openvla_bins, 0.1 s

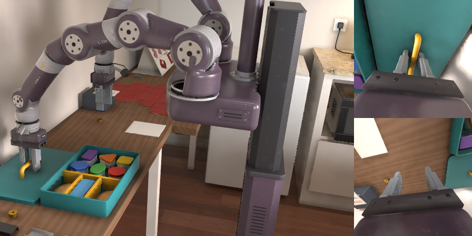R -267 -52 1510, -6 93 36, -23 34 -91, 63. L -457 150 1292, -6 93 36, -98 -13 18, 27. Base. Camera 669, 6 -93 -37

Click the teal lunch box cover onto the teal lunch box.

128 128 128 128 128 128 170 128 128 128 128 128 128 0 128 128 128
